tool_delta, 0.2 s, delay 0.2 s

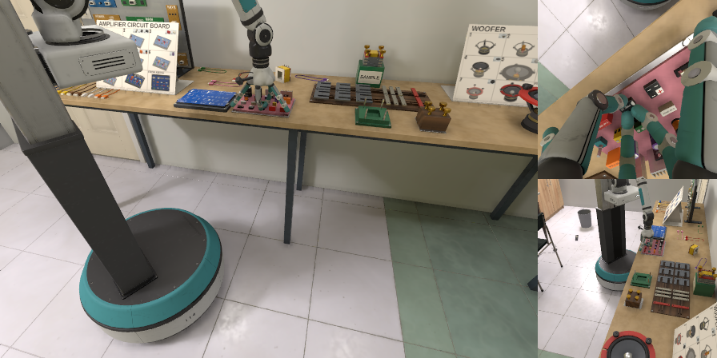R -31 431 988, 0 100 -1, 24 1 97, 11, tips 0 -13 146, 108 -35 134, 8 11 146, -8 11 146, -107 -35 134. Base. Camera 1239, 0 63 78, 100 1 0

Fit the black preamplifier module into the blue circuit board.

R500500489500500500489t500505498i498501501m498496498r502496498l504501503
